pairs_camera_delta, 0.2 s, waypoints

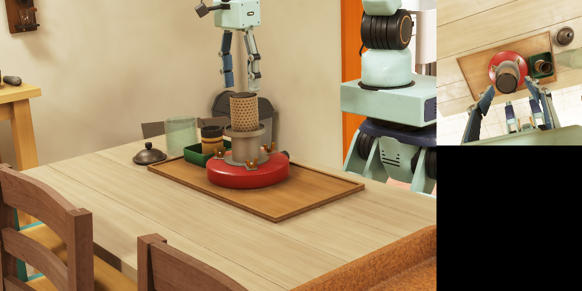R 50 -144 1561, 7 96 28, -60 -19 78, 80. Base. Camera 547, -7 -96 -29

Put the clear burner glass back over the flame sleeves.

position x=-22 y=-19 z=+26 rotation rx=+0.0 ry=+0.1 rz=-0.2 grip=+24 | base forward=+0 left=+0 turn_left=+0.0
